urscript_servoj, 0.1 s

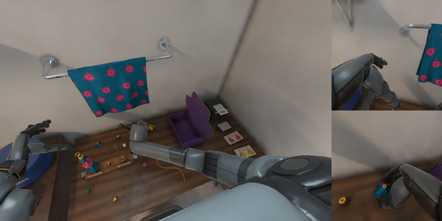R joints 25 12 -54 73 -10 -63 113, 597 -2 796, 19 37 -91, 76 -64 -10, 39, tips 17 8 123, 27 83 125, 6 44 75, -13 40 67. L joints -29 43 -3 140 5 -32 82, 488 267 1076, 57 -54 -62, -81 -48 -33, 96, tips 17 13 122, 29 -106 123, 6 -107 125, -18 -107 121. Torso joints 739. Base. Camera 122 -26 1492, 63 -22 -75, -33 -94 0
servoj([0.4359, 0.2013, -0.9363, 1.2816, -0.1668, -1.1053, 1.9806]) # right
rq_move(152) # right
set_thumb([0.017, 0.008, 0.123]) # right
set_index([0.027, 0.083, 0.125]) # right
set_middle([0.006, 0.044, 0.075]) # right
set_ring([-0.013, 0.040, 0.067]) # right
servoj([-0.5049, 0.7467, -0.0519, 2.4360, 0.0928, -0.5509, 1.4288]) # left
rq_move(0) # left
set_thumb([0.017, 0.013, 0.122]) # left
set_index([0.029, -0.106, 0.123]) # left
set_middle([0.006, -0.107, 0.125]) # left
set_ring([-0.018, -0.107, 0.121]) # left
set_torso([0.739])
set_base([0.000, 0.000, 0.0000])

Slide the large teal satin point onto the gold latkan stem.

servoj([0.4394, 0.1968, -0.9362, 1.2666, -0.1542, -1.0990, 1.9762]) # right
rq_move(150) # right
set_index([0.027, 0.084, 0.125]) # right
set_ring([-0.013, 0.041, 0.067]) # right
servoj([-0.4990, 0.7485, -0.0532, 2.4323, 0.0954, -0.5536, 1.4297]) # left
set_index([0.029, -0.106, 0.124]) # left
set_base([0.000, 0.000, -0.0001])
